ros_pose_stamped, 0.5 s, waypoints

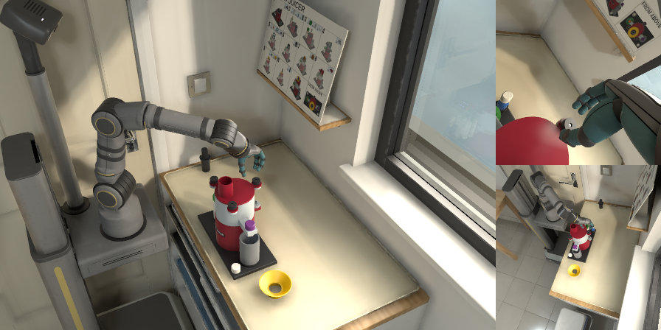R 435 -174 268, -1 0 -100, 96 27 -1, 36, tips 12 15 104, 18 63 106, 3 63 105. Base. Camera -64 -1180 1177, 34 70 -62, 90 -44 0
pose: {position: {x: 0.4353, y: -0.1739, z: 0.2681}, orientation: {x: -0.604, y: -0.797, z: 0.001, w: 0.005}}
gripper: {position: 0.0360}
thumb: {thumb_x: 0.0124, thumb_y: 0.0146, thumb_z: 0.1044}
index: {index_x: 0.0175, index_y: 0.0630, index_z: 0.1057}
middle: {middle_x: 0.0033, middle_y: 0.0635, middle_z: 0.1050}
base: {forward: 0.0000, left: 0.0000, turn_left: 0.000}

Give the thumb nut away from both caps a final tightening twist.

pose: {position: {x: 0.4491, y: -0.1857, z: 0.2545}, orientation: {x: -0.644, y: -0.765, z: 0.000, w: 0.001}}
gripper: {position: 0.0361}
thumb: {thumb_x: 0.0126, thumb_y: 0.0146, thumb_z: 0.1042}
index: {index_x: 0.0176, index_y: 0.0629, index_z: 0.1055}
middle: {middle_x: 0.0033, middle_y: 0.0636, middle_z: 0.1050}
base: {forward: -0.0001, left: 0.0000, turn_left: 0.000}
